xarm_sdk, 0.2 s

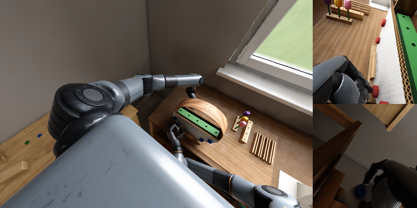R 382 90 92, 100 7 -1, -7 99 15, 20, tips 17 21 107, 26 71 109, 6 44 75, -13 40 67. L 511 100 86, -73 4 -69, -36 83 43, 0, tips 24 -44 81, 23 -47 124, 6 -44 75, -13 -40 67. Base. Head 40 58. Camera 103 45 735, 41 34 -84, 64 -77 0
right.set_servo_cartesian([382.3, 89.6, 91.6, 92.0, 81.1, 95.9])
right.set_gripper_position(177)
right.move_thumb(17.0, 21.1, 107.3)
right.move_index(26.2, 71.3, 109.4)
right.move_middle(5.6, 43.9, 74.8)
right.move_ring(-13.1, 40.3, 66.7)
left.set_servo_cartesian([510.9, 100.4, 85.7, 147.9, -35.9, -136.2])
left.set_gripper_position(0)
left.move_thumb(23.6, -43.5, 80.6)
left.move_index(23.5, -47.2, 123.8)
left.move_middle(5.6, -43.6, 75.2)
left.move_ring(-13.1, -40.0, 67.0)
base.move(0.0, 0.0, 0.0)
head.move(39.6, 57.6)

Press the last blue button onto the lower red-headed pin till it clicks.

right.set_servo_cartesian([384.9, 75.6, 91.3, 91.8, 81.1, 95.6])
right.set_gripper_position(180)
right.move_thumb(17.0, 21.2, 107.4)
right.move_index(26.5, 71.6, 109.4)
right.move_middle(5.6, 43.9, 74.7)
right.move_ring(-13.2, 40.3, 66.2)
left.set_servo_cartesian([511.1, 100.1, 85.6, 147.9, -35.9, -136.2])
left.move_thumb(24.5, -43.8, 80.3)
left.move_index(23.4, -47.4, 123.6)
left.move_middle(5.6, -43.3, 75.5)
left.move_ring(-13.0, -40.0, 66.9)
